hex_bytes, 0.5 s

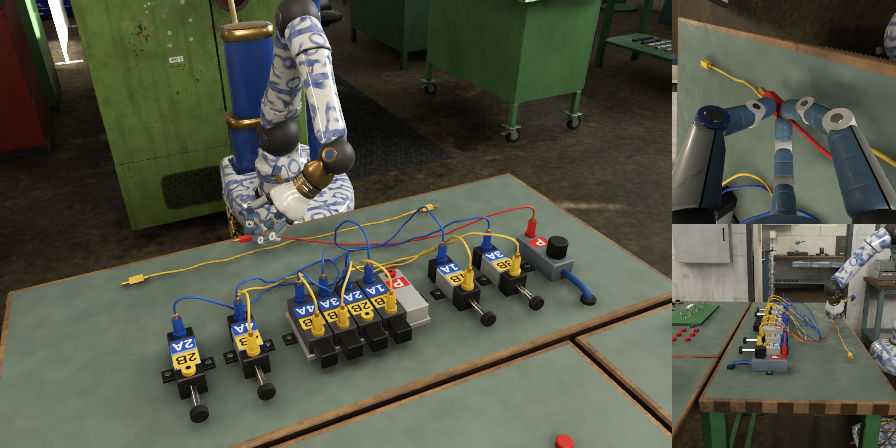R -197 657 1022, -72 69 -6, 69 73 4, 9, tips 0 -17 146, 8 1 145, -10 5 147. Base. Camera 701, -2 53 85, 100 3 0

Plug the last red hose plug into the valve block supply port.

7F077C77E7E48037FCFFF80080080080B80E811800800800800800800
